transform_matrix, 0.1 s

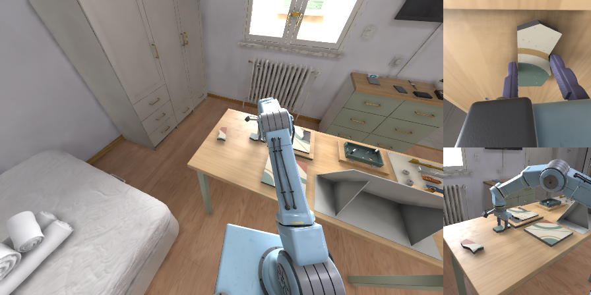R 726 107 24, 0 0 -100, -100 0 0, 45. Base. Camera 17 201 659, 65 14 -75, 21 -98 0
matrix: 0.004 -1.000 -0.002 0.726 -1.000 -0.004 -0.001 0.107 0.001 0.002 -1.000 0.024; gripper: 0.045
base: 0.000 0.000 0.000

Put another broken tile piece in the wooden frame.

matrix: 0.005 -1.000 -0.001 0.726 -1.000 -0.005 0.000 0.107 0.000 0.001 -1.000 0.032; gripper: 0.035
